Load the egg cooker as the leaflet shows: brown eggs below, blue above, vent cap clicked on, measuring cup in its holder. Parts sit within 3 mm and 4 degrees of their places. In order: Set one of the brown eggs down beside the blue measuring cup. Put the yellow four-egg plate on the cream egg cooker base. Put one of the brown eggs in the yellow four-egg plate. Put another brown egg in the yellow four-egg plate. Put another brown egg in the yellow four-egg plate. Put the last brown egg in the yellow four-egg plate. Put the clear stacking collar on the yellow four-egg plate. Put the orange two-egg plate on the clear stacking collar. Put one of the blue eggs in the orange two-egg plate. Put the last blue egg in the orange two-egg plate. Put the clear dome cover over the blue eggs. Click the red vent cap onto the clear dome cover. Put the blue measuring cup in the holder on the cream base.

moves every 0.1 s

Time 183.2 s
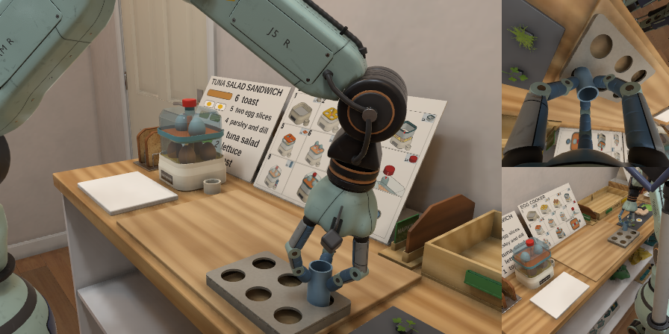C517 R525581382484597518435476572028t500480646i519511646m480512646e462476387

R492476521500501500500
R488483535
R485492546500501500500
R483498550499501500500
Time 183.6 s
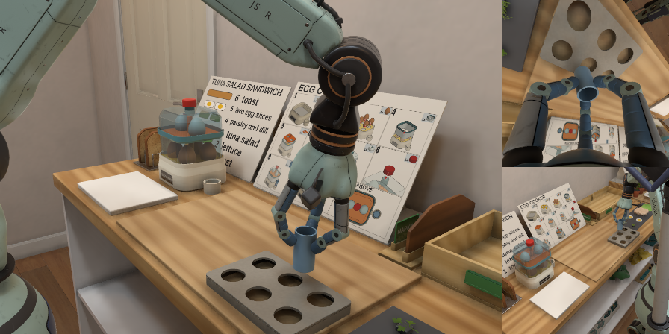C517 R520573396484597518436476573028t500480646i519511646m480512646e455470394

R482499551i490494496m511494496
R482499551500501499500t500510496i489493495m512494495
R483499550t500511495i487492494m513493494
R483499550t500510496i488493495m512494495
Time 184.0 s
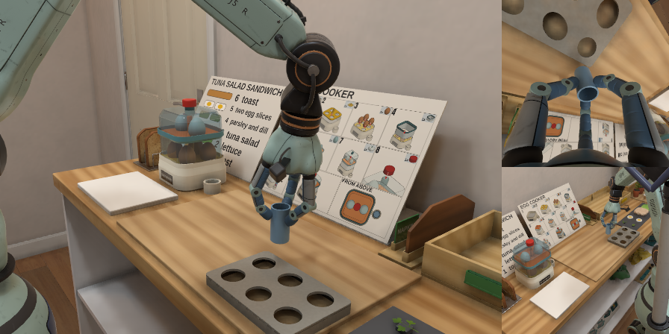C517 R513573418486598517436478574028t500480646i519511646m480512646e448466402

R483499550500501500500t500508497i490494496m510494496
R482499551t500509496i488493495m512493495
R482499551500501500500t500511495i487492493m513493494
R483498550t500510496i488493494m512494495
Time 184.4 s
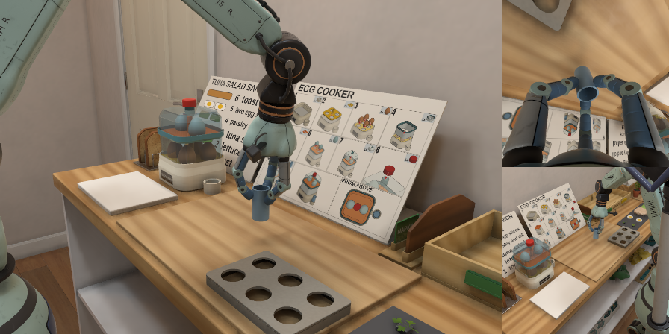C517 R505573440486598516437479575027t500480646i519511646m480512646e444464410

R483499550500501500500t500511495i487493493m513493494
R482499551t500509496i489494495m511494495
R482499551t500510496i488493495m512493495
R483499549501501499500i487492494m513493494
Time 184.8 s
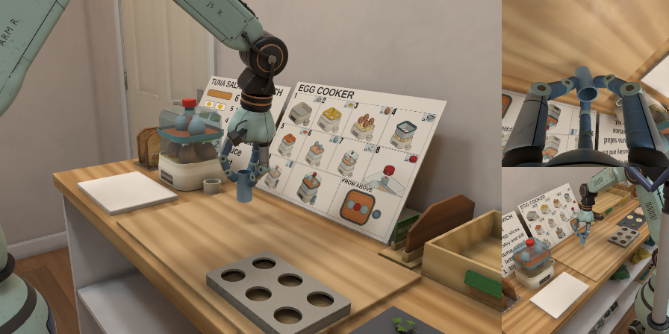C517 R497572462487598515438480576027t500480646i519511646m480512646e441465418

R483499549500501499500
R483499550500501500500t500511495
R483500550t500507497i491495496m509495497
R482500549501501500500t500508497i490494496m510494496
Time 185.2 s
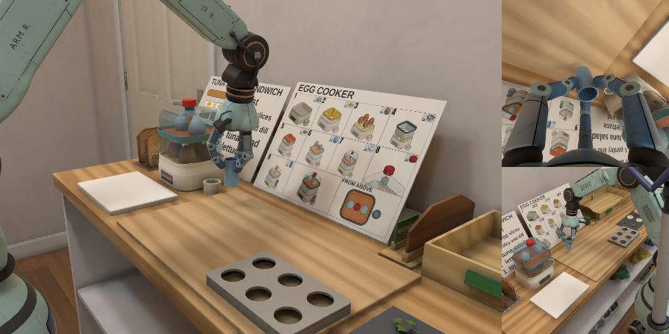C517 R490572484488598514439481577028t500480646i519511646m480512646e440468427

R481501548t500510496i488494495m512493495
R480505545500501500500t500511495i487493494m513493494
R479509541
R483509529t500509496i489493495m511494495
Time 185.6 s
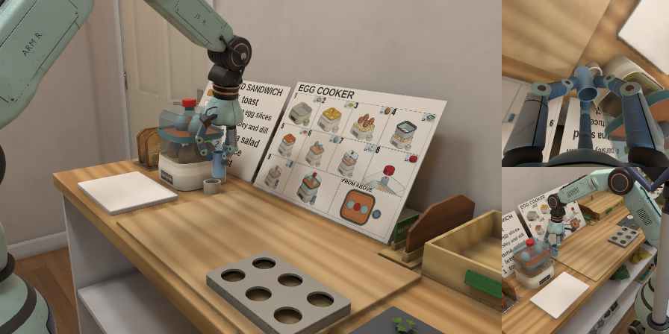C517 R481574504488598514440482578027t500481646i519511646m480512646e438473437

R488507517t500507497i491494496m510495496
R495503507m509495496
hold
Ri491495496
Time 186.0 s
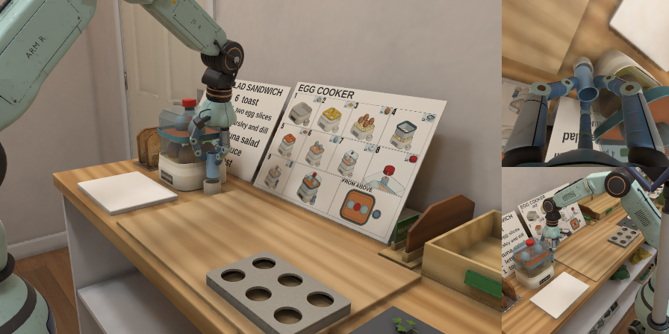C517 R478576509488598514440482578028t500480646i519511646m480512646e438474439

hold
hold
R499503501501500500500
R498507503502500500500
R498509503
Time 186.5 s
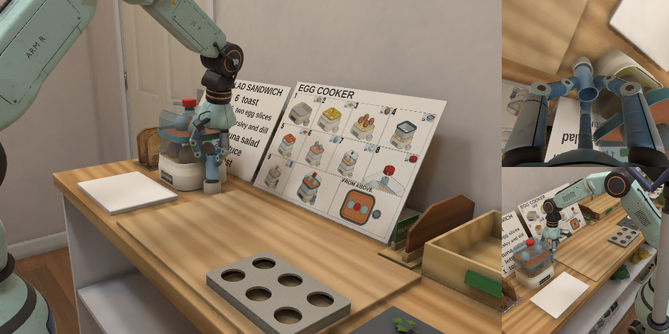C517 R477578509488598516440480578028t500480646i519511646m480512646e438474439

R499509502
R499509500
R500509500
R500509500
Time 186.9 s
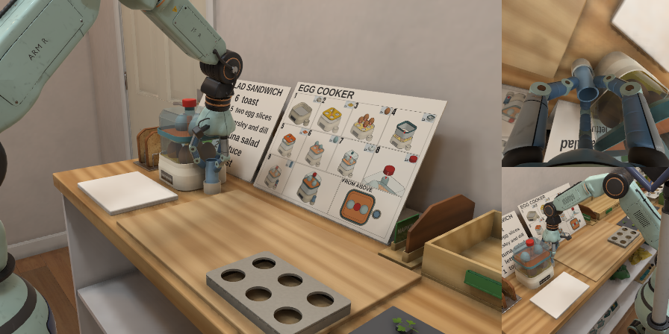C517 R477582510488598516440480577028t500480646i519511646m480512646e439476441

R500509500
R500508500
R500507500t500505498i493496497m507496497
R500504500t500502499i498499499m502499499
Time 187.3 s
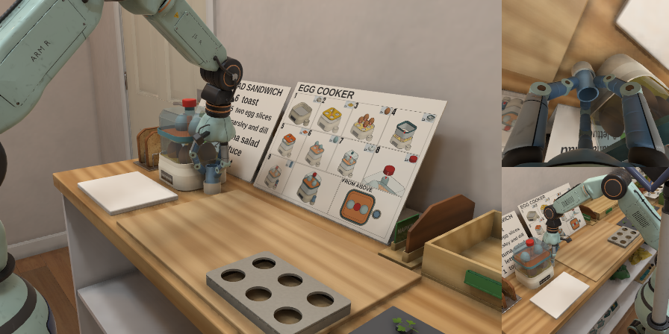C517 R477585510488598516440480577028t500480646i519511646m480512646e440477442

Rt500499500i501501500m499501500
Rt500497500i503501500m497501500
Rt500495500i504502500m496502500
hold
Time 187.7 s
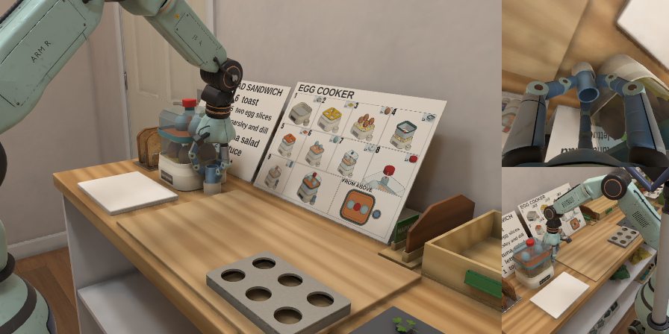C517 R477585510488598516440480577036t500476646i523513646m476514646e440477442

Rt500495500m499501500
R500500500
hold
hold
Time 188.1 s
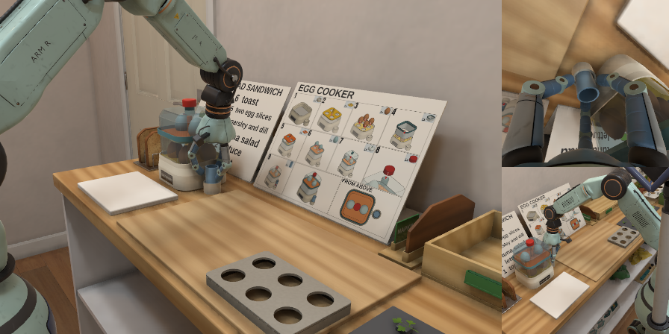C517 R477585510488598516440480577040t500472647i524514646m475514646e440477442

R500493499
R501486498
R503477496
R505469494
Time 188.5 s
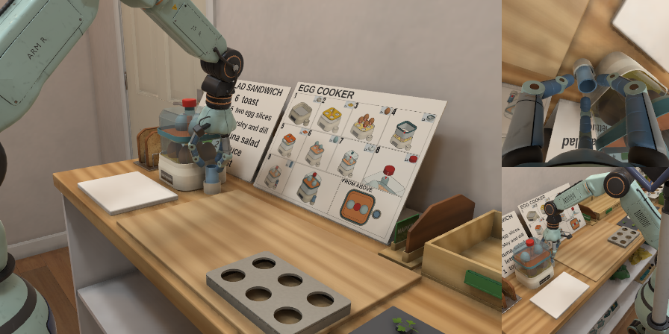C517 R478578509488598516440480577040t500472647i524514646m476514646e439475440

R507460491
R507455487
R505452484
R500455481498499499500t500493500i506503500m495503500
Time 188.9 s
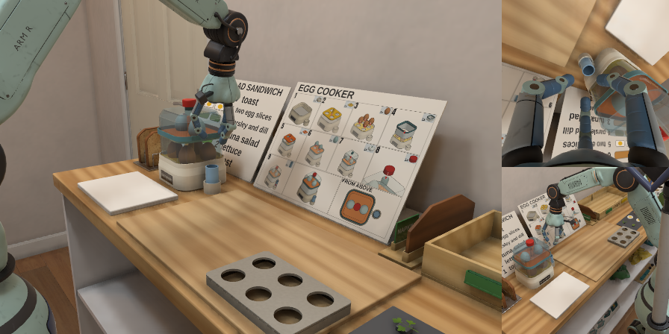C517 R480558503489598516440480577041t500472647i524514646m475514646e435468432

R491458478496499497500t500485500i513508500m487507500
R484461475494500496500
R479464472493500496500
R478466472493500496500m497502500
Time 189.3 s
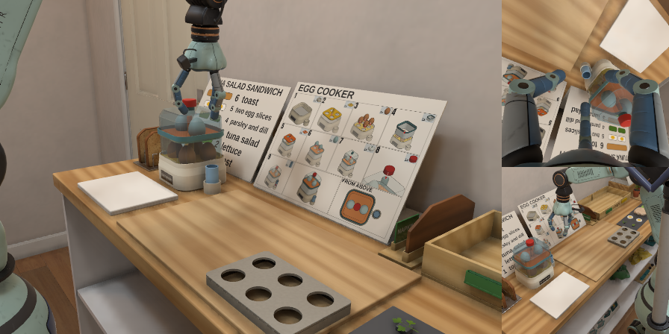C517 R473542491495600508439490578069t500457647i536521646m463521646e425459422

R479467473494500496500
R480470476494500497500
R484478482495500498500
R491487489497500499500
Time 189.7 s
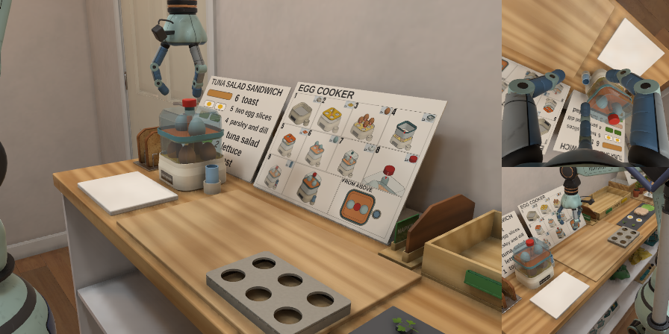C517 R466530482500600502438499579070t500457647i537522646m463521646e416454412

R496494495498500499500
hold
hold
hold
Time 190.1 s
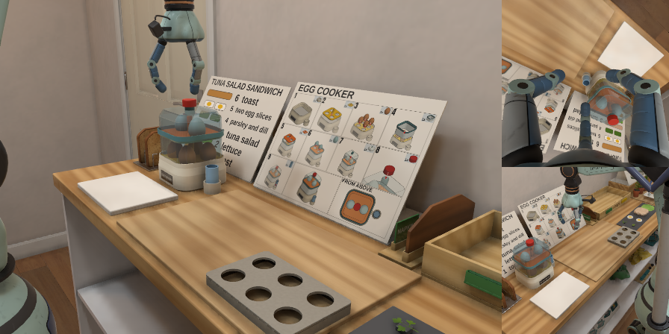C517 R466529481501600500438500579070t500457647i537522646m463521646e415454411

hold
hold
hold
hold
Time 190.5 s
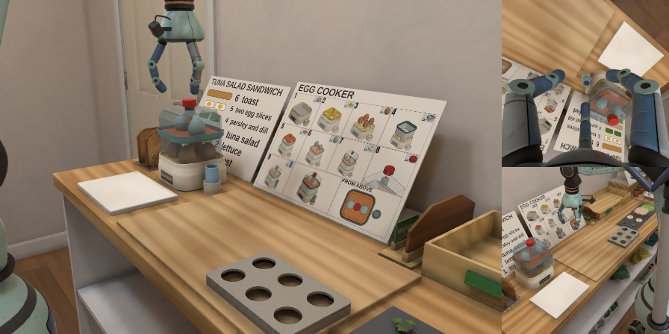C517 R466529481501600500438500579070t500457647i537522646m463521646e415454411

hold
hold
hold
hold
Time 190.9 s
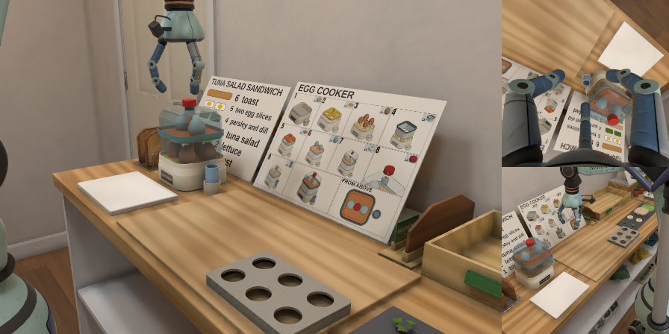C517 R466529481501600500438500579070t500457647i537522646m463521646e415454411

done
